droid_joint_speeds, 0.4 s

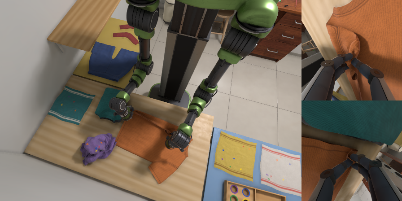R joints 8 -5 110 19 -99 156, 367 -229 38, -50 4 -87, -79 -44 43, 0, tips 0 -6 147, 12 6 148, -12 5 148. L joints -13 9 97 13 -96 172, 450 98 58, -49 4 -87, 77 -45 -46, 0, tips 0 6 146, 12 -6 148, -12 -5 147. Torso joints 587. Base. Camera 685 5 1081, -39 -11 -91, -31 95 1

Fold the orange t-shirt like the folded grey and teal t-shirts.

[-0.01, 0.14, -0.19, 0.00, -0.07, 0.03, 1.00, 0.000, 0.000, 0.000, 0.000, 0.000, 0.000, 0.000, 0.000, 0.000, 0.02, 0.17, -0.31, 0.01, 0.01, 0.00, 1.00, 0.000, 0.000, 0.000, 0.000, 0.000, 0.000, 0.000, 0.000, 0.000, 0.000, 0.000, 0.000, 0.000]
